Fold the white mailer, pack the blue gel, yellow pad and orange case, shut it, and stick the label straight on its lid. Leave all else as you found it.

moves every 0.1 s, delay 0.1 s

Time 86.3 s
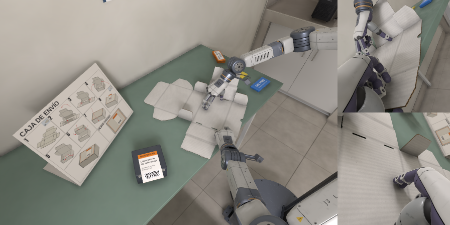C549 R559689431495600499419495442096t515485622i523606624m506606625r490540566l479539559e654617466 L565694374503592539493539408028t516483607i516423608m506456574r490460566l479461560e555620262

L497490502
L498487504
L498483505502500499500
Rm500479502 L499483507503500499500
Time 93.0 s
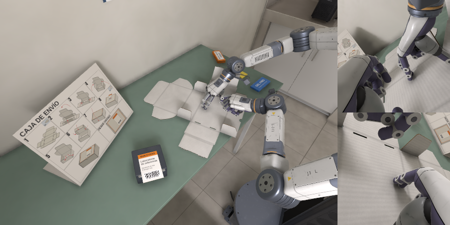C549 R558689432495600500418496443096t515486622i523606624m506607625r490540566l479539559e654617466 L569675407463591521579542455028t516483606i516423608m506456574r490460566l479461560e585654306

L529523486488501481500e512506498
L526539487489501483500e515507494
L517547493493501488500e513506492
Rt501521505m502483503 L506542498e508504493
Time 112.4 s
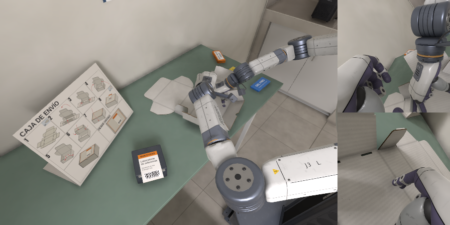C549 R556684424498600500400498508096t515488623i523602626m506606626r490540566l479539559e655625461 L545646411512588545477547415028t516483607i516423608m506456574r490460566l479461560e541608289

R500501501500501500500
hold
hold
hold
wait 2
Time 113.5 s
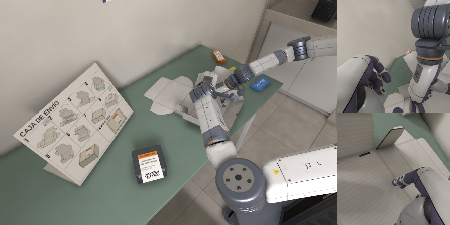C549 R556684424498600500400498510096t515488623i523602626m506606626r490540566l479539559e655626460 L545645411512588545477547415028t516483607i516423608m506456574r490460566l479461560e541608288

hold
R499500500
R498500498 L498500498500499500500 B500500498
R497500495500499500500 L497500495 B500500495
R495501493500498500500 L495501492500498500500 B500500492
R493501492500497500500 L494501490500498500500e499495490 B500500489
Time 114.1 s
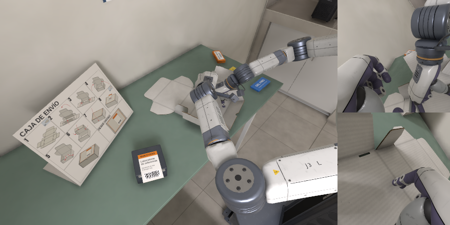C549 R556684424498600500401498510096t515488623i523602626m506606626r490540566l479539559e655626460 L545645410512588545477547415028t516483607i516423608m506456574r490460566l479461560e541608288

R491500490500497500500 L493500488500497500500 B500500487
R489500488500497500500 L492499487500497500500 B500500484
R488500485500496500500 L490501484500496500500 B500500482
R487500484500496500500 L489501482500496500500 B500500480
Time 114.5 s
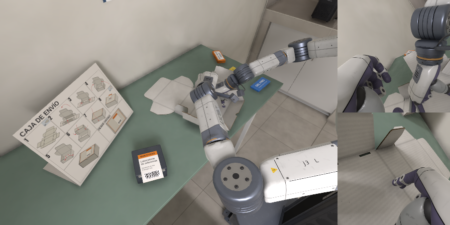C549 R556684424498600500400498510096t515488623i523602626m506606626r490540566l479539559e655627458 L545645410512588545477547415028t516483607i516423608m506456574r490460566l479461560e539606288

R486500482500495500500 L488501480500495500500 B500500478
R485500481500495500500 L488500480500495500500 B500500477
R484500481500495500500 L488500479500495500500 B500500476
R484500480500495500500e481499493 L487499479500495500500 B500500476
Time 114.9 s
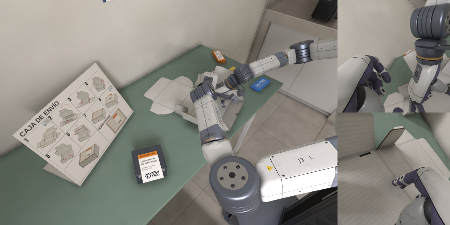C549 R556684424498600500400498509096t515488623i523602626m506606626r490540566l479539559e657628456 L545645410512588545477547415028t516483607i516423608m506456574r490460566l479461560e537605288

R484500481500495500500 L487500478500495500500 B500500476
R484500480500495500500 L487500478500495500500 B500500476
R485500481500495500500 L487501479500495500500 B500500476
R485500481500495500500 L487500480500495500500e502491479 B500500477
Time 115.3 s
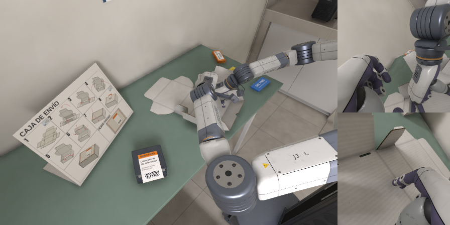C549 R556684424499600500400499510096t515488623i523602626m506606626r490540566l479539559e657628453 L545645410512588545477547415028t516483607i516423608m506456574r490460566l479461560e535604287

R486500483500495500500 L489500481500495500500 B500500478
R487500483500495500500 L490500482500495500500 B500500480
R489500486500496500500 L490500484500496500500 B500500482
R490500487500497501500 L491500486500497500500 B500500484
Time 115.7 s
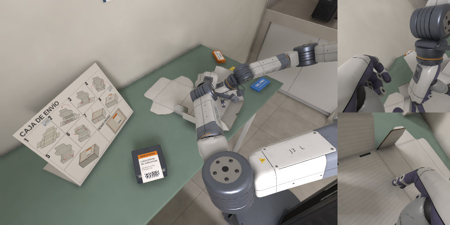C549 R556684424499600500400499509096t515488623i523602626m506606626r490540566l479539559e658628450 L545645410512588546477547415028t516483607i516423608m506456574r490460566l479461560e533600288

R491500490500498501500 L492500489500497500500 B500500487
R493501492500498500500 L495500491 B500500490
R495500494500498500500 L496500493 B500500492
R497500496 L497500495500499500500
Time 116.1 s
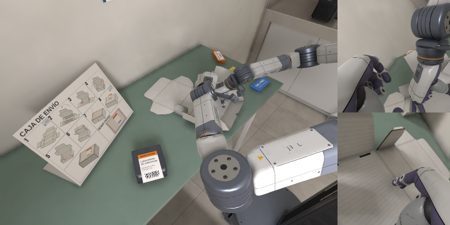C549 R556684424498600500400498510096t515488623i523602626m506606626r490540566l479539559e659628448 L545645410512588546478547415028t516483607i516423608m506456574r490460566l479461560e532599288

B500500498
hold
R500500500
hold
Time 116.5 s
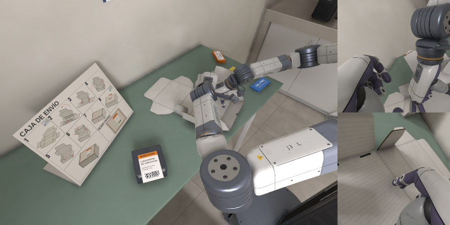C549 R556684424498600500400498509096t515488623i523602626m506606626r490540566l479539559e659628448 L545645410512588546478547415028t516483607i516423608m506456574r490460566l479461560e532599288

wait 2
Lt501502504i500496506m500500505
Lt502509513i502486515m499494525
Lt499519516i505477515m499469545
Lt500523511i507478508m500443542
Lt501519503i506488502m501452522
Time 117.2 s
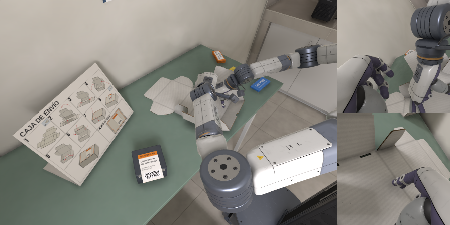C549 R556684424498600500400498509096t515488623i523602626m506606626r490540566l479539559e659628448 L545645410512588546477547415063t517498622i519402624m505439614r490460566l479461560e532599288

Lt499509500m501469504
Lt498504499i501499500m501487499
hold
Lt499498501i500502501m500503500
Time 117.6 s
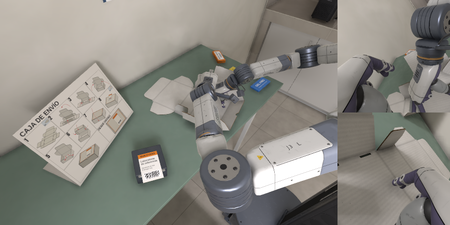C549 R556684424498600500400498509096t515488623i523602626m506606626r490540566l479539559e659628448 L545645410512588546477547415096t516512623i524394624m506395625r490460566l479461560e532599288

R501503501 L493502501496502500500t499486501i500512501m500513500
R503506503 L483504502492505500500t500484501m500513500
R503511503 L475505504489507499500i500511499m500512500
R502513502 L473506504487508499500t500494500i500510499m500512500
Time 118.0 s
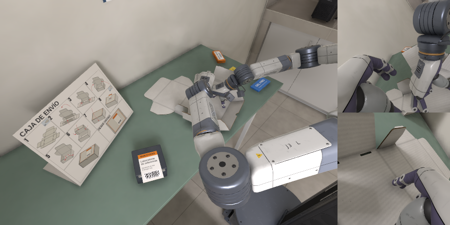C549 R556685424498600500400498509096t515488623i523602626m506606626r490540566l479539559e660628448 L543646410513590541475543413081t515502624i524405626m506406625r490460566l479461560e531599290

R500515500 L474506504487508499500i500512500m500512500
R500515500 L474505504487507500500t500498498i500513500m500512500
R501518500 L474506504487507500500t500490499i500513500m500512500
R502523500m501502500 L473507504487507500500t500488500i500512500m500512500
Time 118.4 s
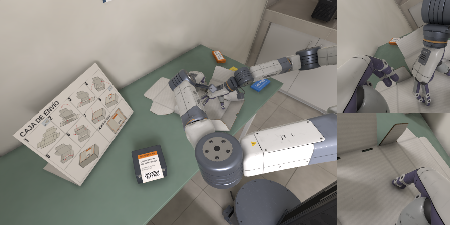C549 R556689424496600501401496509096t515487623i523601626m506605625r490540566l479539559e660630446 L533648410518595524466529410060t515495624i524419625m506421625r490460566l479461560e529600299

R502524501 L474508505488507499500t500488500i500504500m500505500
R503524501m502504500 L475509505489507499500t500489500i500504500m500504500
Rt502505502i501505498m502505501 L478510505490506499500t500493500i500501500m501500500
Ri501506498m502506501 L480512505491505500500t500493499i500506499m500506499r500500499l500500499
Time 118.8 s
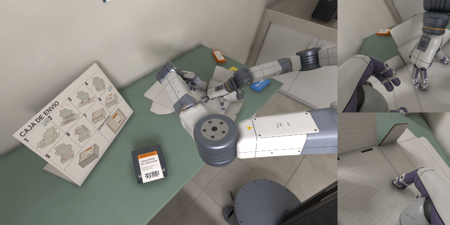C549 R555689424496600501401496510096t514484622i523601626m505603624r490540566l479539559e660630446 L523651410521598505457514411033t515479624i524430625m506431625r490460566l479461560e529599312

Rt502506502i501507497 L482513505492504500500t500497500i500502500m500501500r500499500l499500500
Rt502507503m503507502 L484515504493504500500t500494499i500502500m500503499r500499500l500500499
Ri500502499 L485516504494503500500t500501501i500499501m500498501r500500501l500500501
Rt503508503m503508502 L487518504495503500500t500494499i500503499m500502499r500501500l501500500
